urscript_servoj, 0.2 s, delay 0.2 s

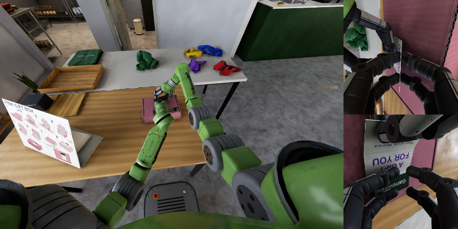R joints -5 49 16 37 79 -120 -41, 672 12 897, -2 61 -79, -4 79 61, 8, tips 19 -9 144, 18 16 147, -18 16 147, -18 -12 145. L joints -34 -15 51 81 -7 -84 59, 596 2 909, 82 4 -57, -57 -4 -82, 0, tips 19 5 145, 18 -5 146, -18 -6 145, -18 4 145. Torso joints 638. Base. Camera 106 -10 1476, 59 -7 -80, -12 -99 0
servoj([-0.0944, 0.8471, 0.2719, 0.6524, 1.3753, -2.0898, -0.7075]) # right
rq_move(238) # right
set_thumb([0.019, -0.009, 0.144]) # right
set_index([0.018, 0.016, 0.147]) # right
set_middle([-0.018, 0.016, 0.147]) # right
set_ring([-0.018, -0.012, 0.145]) # right
servoj([-0.5890, -0.2700, 0.8987, 1.4144, -0.1219, -1.4688, 1.0296]) # left
rq_move(255) # left
set_thumb([0.019, 0.005, 0.145]) # left
set_index([0.018, -0.005, 0.146]) # left
set_middle([-0.018, -0.006, 0.145]) # left
set_ring([-0.018, 0.004, 0.145]) # left
set_torso([0.638])
set_base([0.000, 0.000, 0.0000])

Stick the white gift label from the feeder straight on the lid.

servoj([-0.0952, 0.8568, 0.2409, 0.6391, 1.3577, -2.0584, -0.7392]) # right
rq_move(212) # right
set_thumb([0.018, -0.022, 0.148]) # right
set_ring([-0.018, -0.018, 0.147]) # right
servoj([-0.5874, -0.2665, 0.8991, 1.4125, -0.1193, -1.4676, 1.0263]) # left
set_thumb([0.019, -0.015, 0.134]) # left
set_index([0.018, 0.026, 0.125]) # left
set_middle([-0.018, 0.023, 0.126]) # left
set_ring([-0.018, -0.022, 0.129]) # left
